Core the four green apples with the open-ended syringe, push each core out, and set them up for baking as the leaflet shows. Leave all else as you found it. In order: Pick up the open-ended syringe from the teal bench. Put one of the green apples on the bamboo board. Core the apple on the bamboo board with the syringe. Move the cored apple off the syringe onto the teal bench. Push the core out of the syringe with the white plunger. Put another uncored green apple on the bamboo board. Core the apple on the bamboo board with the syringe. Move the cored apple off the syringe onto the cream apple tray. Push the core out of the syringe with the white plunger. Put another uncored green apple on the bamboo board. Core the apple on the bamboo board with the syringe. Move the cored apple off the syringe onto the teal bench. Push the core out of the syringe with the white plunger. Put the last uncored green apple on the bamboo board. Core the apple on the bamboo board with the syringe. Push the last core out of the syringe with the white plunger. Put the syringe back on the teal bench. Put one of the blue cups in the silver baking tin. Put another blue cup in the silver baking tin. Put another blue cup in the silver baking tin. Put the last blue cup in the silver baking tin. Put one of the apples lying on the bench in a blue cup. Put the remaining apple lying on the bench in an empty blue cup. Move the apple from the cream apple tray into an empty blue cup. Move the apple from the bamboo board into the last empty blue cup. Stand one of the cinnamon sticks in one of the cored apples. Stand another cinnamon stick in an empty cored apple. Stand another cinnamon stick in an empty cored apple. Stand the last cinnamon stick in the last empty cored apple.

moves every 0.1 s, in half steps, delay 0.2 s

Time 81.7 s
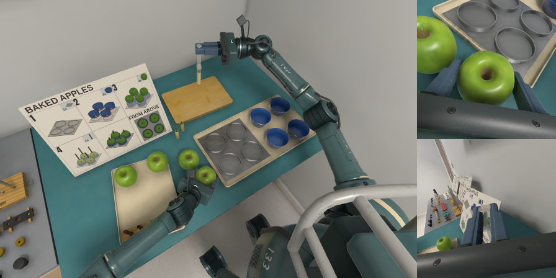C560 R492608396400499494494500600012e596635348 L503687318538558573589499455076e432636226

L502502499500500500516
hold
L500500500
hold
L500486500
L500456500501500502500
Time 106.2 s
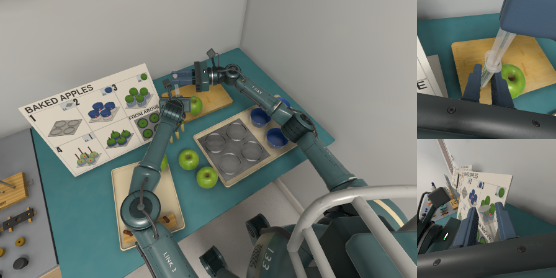C560 R470632388400500491491500600027e581648344 L473664392498557582600500502016e463629273

hold
hold
R500508500
R500532500
R500558500
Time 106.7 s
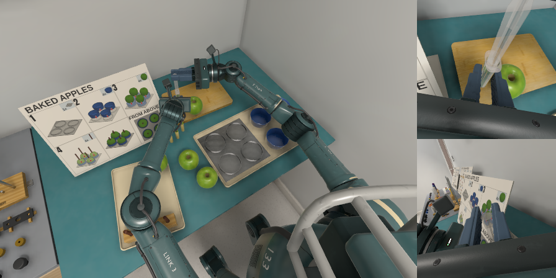C560 R470628388400501491491500600016e580646344 L473664392499557582600500502016e463629273

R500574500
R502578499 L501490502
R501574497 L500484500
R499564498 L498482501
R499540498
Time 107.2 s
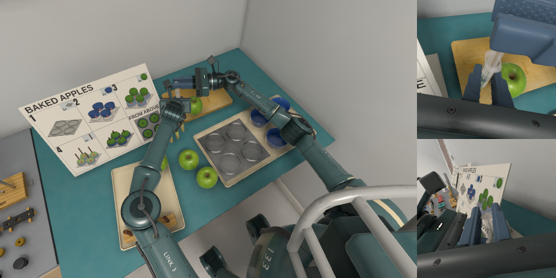C560 R470640388400499492492500600016e581653344 L473665392498558582600501501016e463629273

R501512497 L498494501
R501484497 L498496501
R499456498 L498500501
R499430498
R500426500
